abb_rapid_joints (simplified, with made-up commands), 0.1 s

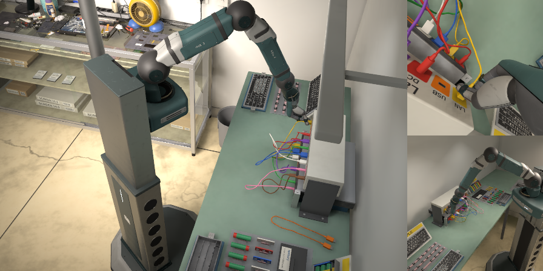R joints 26 56 95 1 -150, 615 -306 168, 61 -64 -47, -13 50 -85, 0, tips 45 51 117, 21 51 122, 5 40 64. Torso joints 838. Base. Camera -528 -981 1255, 46 56 -69, 77 -63 0
MoveAbsJ [26.2,56.2,94.9,1.4,-150.1], v10, fine, tool0;
g_MoveTo 0.0;
Set_thumb [45.5,50.7,116.6];
Set_index [20.6,51.2,122.1];
Set_middle [5.2,40.1,64.3];
Set_torso [837.6];
Set_base [0.0,0.0,0.0];

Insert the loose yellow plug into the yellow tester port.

MoveAbsJ [26.1,56.1,95.4,0.6,-150.5], v40, fine, tool0;
Set_thumb [39.2,51.0,118.4];
Set_index [20.6,47.2,120.1];
Set_middle [5.7,40.4,64.0];
Set_base [0.1,0.0,0.0];
